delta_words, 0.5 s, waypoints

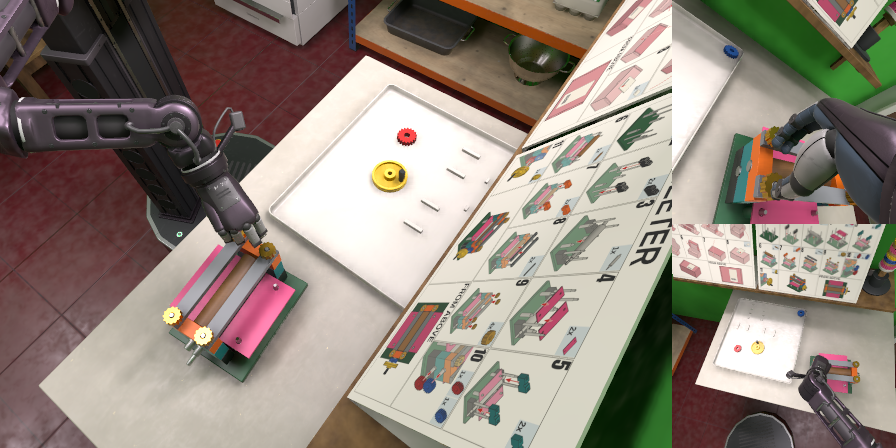R -162 642 341, 1 100 0, 59 -1 -81, 31, tips -2 8 104, 20 52 105, 6 53 106, -8 34 55, -18 32 50. Base. Camera 802, -4 88 48, 100 4 0

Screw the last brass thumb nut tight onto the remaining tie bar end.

R down 1 tipaway 1 tipleft 1 close 19t515519500i500500500m499499499r500500501l500500500 B500500500
